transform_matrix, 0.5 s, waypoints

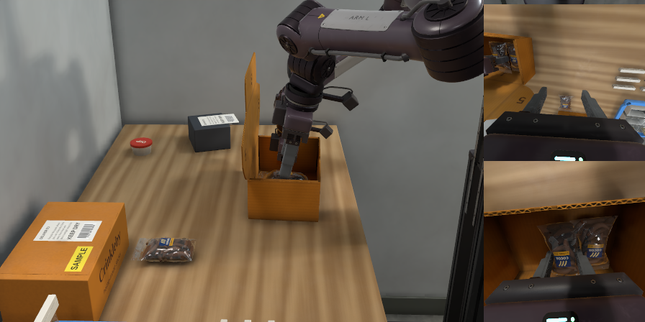R 384 -97 830, 11 -2 -99, 6 100 -2, 43. L 384 200 1019, 20 -12 -97, 6 99 -11, 68. Base. Camera 408 1242 1501, 5 -90 -42, -100 -5 -2
right matrix: -0.992 0.059 0.108 0.384 0.057 0.998 -0.022 -0.097 -0.109 -0.016 -0.994 0.830; gripper: 0.043
left matrix: -0.979 0.056 0.196 0.384 0.033 0.993 -0.115 0.200 -0.201 -0.106 -0.974 1.019; gripper: 0.068
base: 0.000 0.000 0.000

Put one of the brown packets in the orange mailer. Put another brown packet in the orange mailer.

right matrix: -0.993 0.061 0.105 0.382 0.059 0.998 -0.023 -0.098 -0.106 -0.017 -0.994 0.808; gripper: 0.068
left matrix: -0.981 0.059 0.187 0.384 0.038 0.993 -0.113 0.202 -0.193 -0.104 -0.976 1.022
